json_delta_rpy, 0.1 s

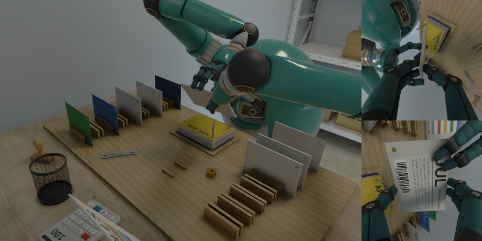R 399 27 194, 79 7 -60, 61 -2 79, 99, tips 0 -59 146, 12 58 147, -12 58 147. L 428 84 225, -51 -65 -56, 74 1 -68, 0, tips 0 9 145, 12 -8 146, -12 -8 146. Base. Camera 962 488 512, -62 -62 -48, -71 70 2

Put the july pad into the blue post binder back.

{"right": {"grip": 0.67}, "left": {"position": {"x": 0.5, "y": 1.1, "z": 0.5}, "grip": 0.03, "thumb": {"thumb_x": 0.0, "thumb_y": 1.5, "thumb_z": 0.3}, "index": {"index_x": 0.0, "index_y": -1.6, "index_z": 0.3}, "middle": {"middle_x": 0.0, "middle_y": -1.6, "middle_z": 0.3}}}
